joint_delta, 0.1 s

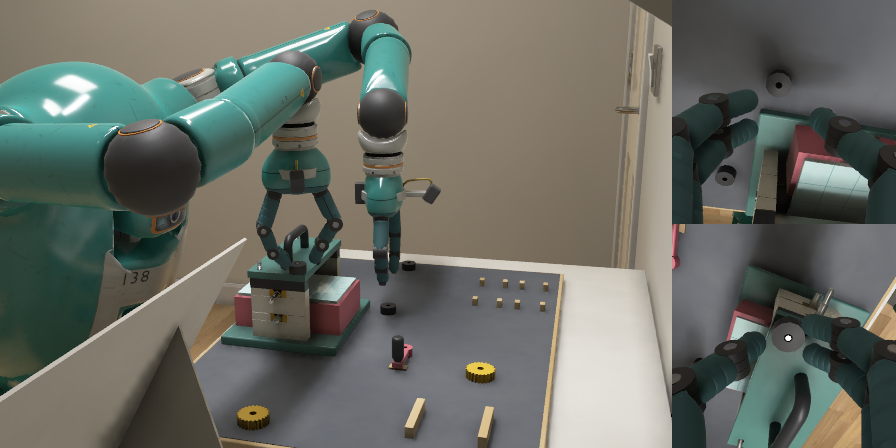R joints 111 41 -62 112 97 -101 -116, 398 -9 949, 0 0 -100, -85 -53 0, 25, tips 0 -21 145, 12 20 147, -12 21 146. L joints 127 66 -101 115 -77 71 -4, 458 150 886, 0 0 -100, 27 -96 0, 35, tips 0 27 146, 12 -26 147, -12 -26 147. Torso joints 401. Base. Camera 898 -932 1285, -42 87 -27, 90 43 -2

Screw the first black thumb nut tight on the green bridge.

R489492515501493487239500t500500500i500500500m500500500 L501500500500500500500499t500500500i500500500m500500500 B500500500
